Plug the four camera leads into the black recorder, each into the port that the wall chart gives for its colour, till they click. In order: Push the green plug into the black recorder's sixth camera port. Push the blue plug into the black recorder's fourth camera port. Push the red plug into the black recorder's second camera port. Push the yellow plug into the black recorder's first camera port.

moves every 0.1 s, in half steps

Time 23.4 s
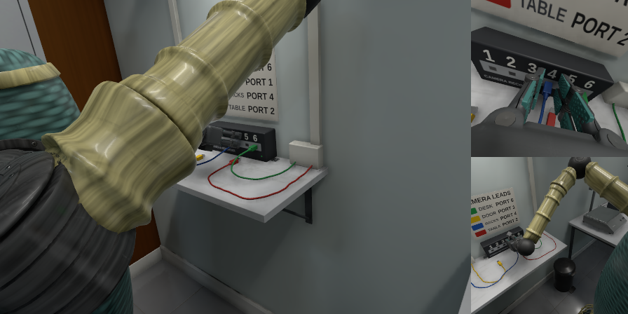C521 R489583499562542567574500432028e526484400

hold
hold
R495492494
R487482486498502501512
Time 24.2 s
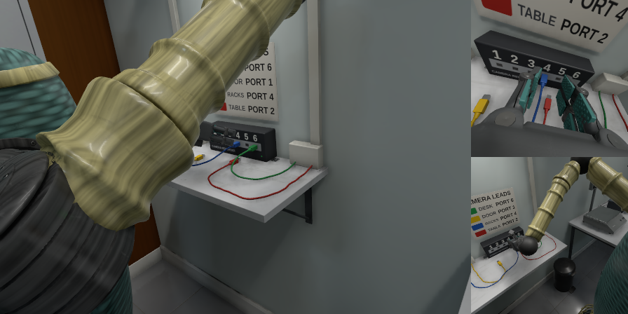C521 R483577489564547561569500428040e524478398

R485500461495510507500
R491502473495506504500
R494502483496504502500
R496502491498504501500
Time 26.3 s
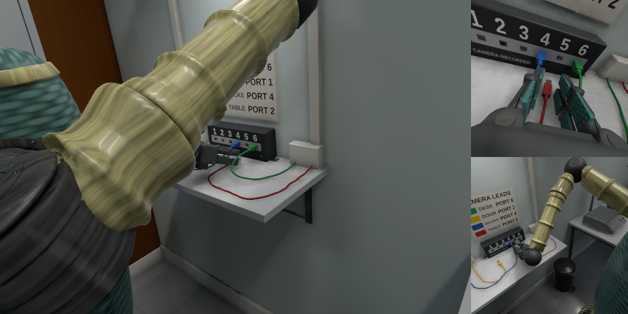C521 R486593487567541562568500426029e523488405

hold
hold
R500502500497500499470
hold
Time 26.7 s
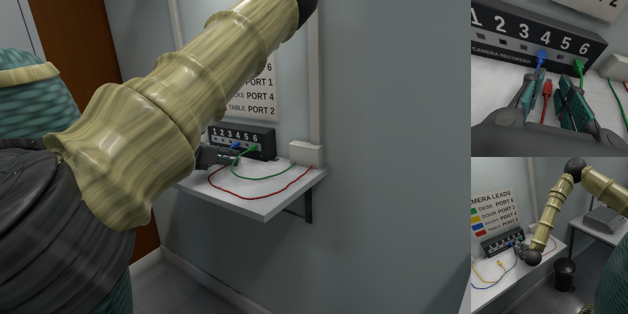C521 R486594487567542562568500426026e523489405

hold
hold
hold
hold
R498486501
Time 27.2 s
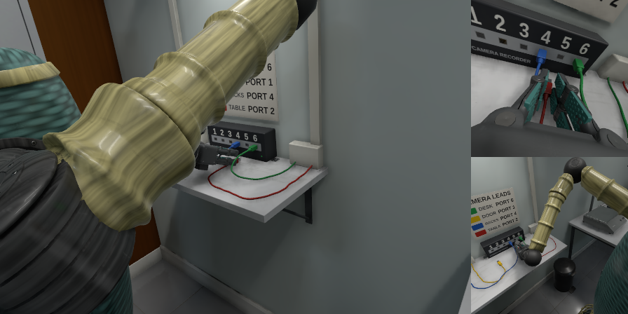C521 R486594487567542561568499426015e523489405

R498470501500498500500
R500446500
R498430501501496502500
R489434510
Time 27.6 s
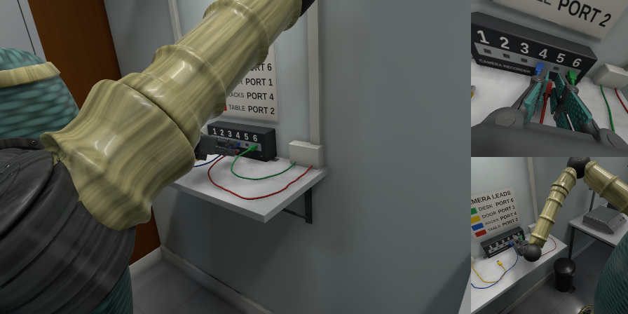C521 R486584487566542563569500428015e524482400

R477450522500496500500
R459474540499496498500e466486517
R444488554502494499500e454500534
R440496559502494499500
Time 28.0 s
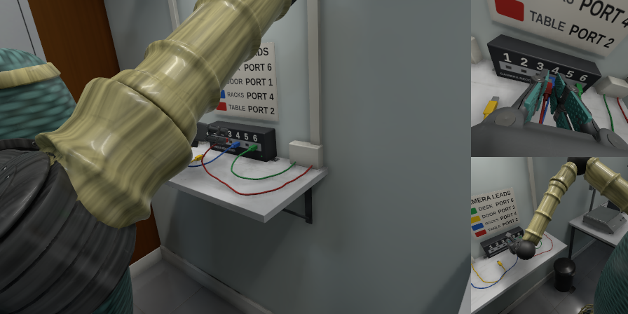C521 R478577495564542565571500430015e518479402

R447502555500494500500
R465514546
R482526536500496500500
R495530522
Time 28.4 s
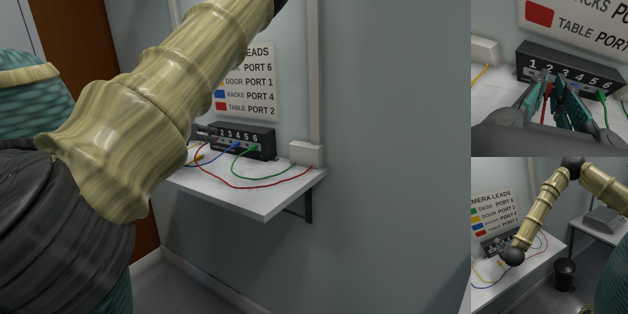C521 R470579506562542566573499432015e512484410

R506524513
R509514509
R508504507
R505500506
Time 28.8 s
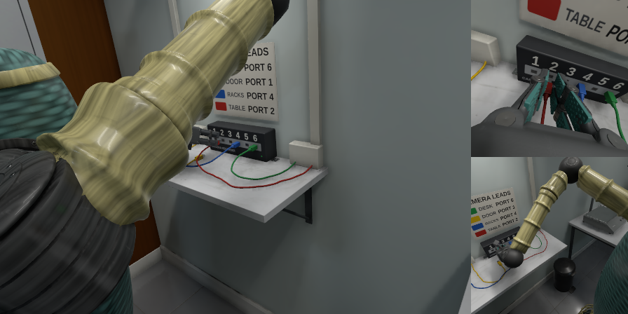C521 R471583508562542567574500432015e512487411

R504498503
hold
hold
R500500500
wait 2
R503500501
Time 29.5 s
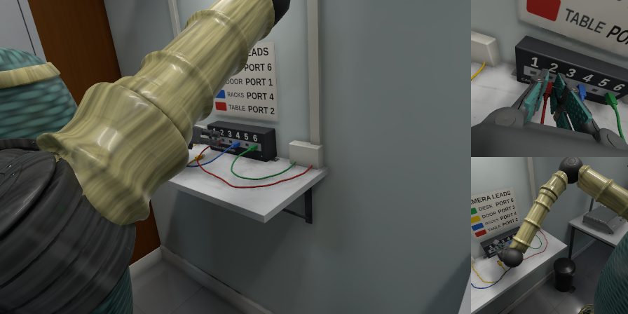C521 R472583508562542567574500432015e512487411

R504500505
R508500507
R510500511
R513500514
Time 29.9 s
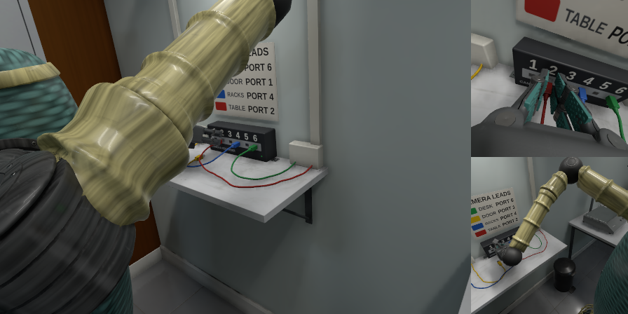C521 R474583510562542567574499432015e513487411

R515500517
R519500520e502500499
R520500523
R520500522
